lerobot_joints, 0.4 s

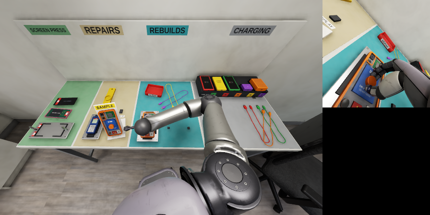R joints 73 38 82 125 35 100 -60, 412 -54 40, 1 3 -100, 86 -51 0, 19, tips 13 21 104, 20 53 105, 6 53 104, -9 36 47. Torso joints 805. Base. Head -21 55. Camera 113 -27 627, 54 -20 -82, -35 -94 0
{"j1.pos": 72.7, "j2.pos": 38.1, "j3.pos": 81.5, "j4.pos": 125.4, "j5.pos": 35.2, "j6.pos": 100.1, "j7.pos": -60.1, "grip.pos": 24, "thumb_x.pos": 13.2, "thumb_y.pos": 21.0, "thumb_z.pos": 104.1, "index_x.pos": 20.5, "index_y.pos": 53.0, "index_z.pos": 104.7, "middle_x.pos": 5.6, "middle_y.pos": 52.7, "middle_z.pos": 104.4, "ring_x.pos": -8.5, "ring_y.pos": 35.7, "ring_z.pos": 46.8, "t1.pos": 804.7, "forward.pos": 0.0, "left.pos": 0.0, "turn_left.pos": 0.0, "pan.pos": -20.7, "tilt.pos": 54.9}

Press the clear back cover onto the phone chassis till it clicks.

{"j1.pos": 72.9, "j2.pos": 37.9, "j3.pos": 81.2, "j4.pos": 125.7, "j5.pos": 35.7, "j6.pos": 100.8, "j7.pos": -59.8, "grip.pos": 6, "thumb_x.pos": 14.1, "thumb_y.pos": 33.0, "thumb_z.pos": 101.4, "index_x.pos": 19.6, "index_y.pos": 48.1, "index_z.pos": 103.4, "middle_x.pos": 5.3, "middle_y.pos": 47.0, "middle_z.pos": 103.0, "ring_x.pos": -8.5, "ring_y.pos": 35.8, "ring_z.pos": 46.8, "t1.pos": 803.7, "forward.pos": 0.0, "left.pos": 0.1, "turn_left.pos": 0.0, "pan.pos": -20.7, "tilt.pos": 54.9}
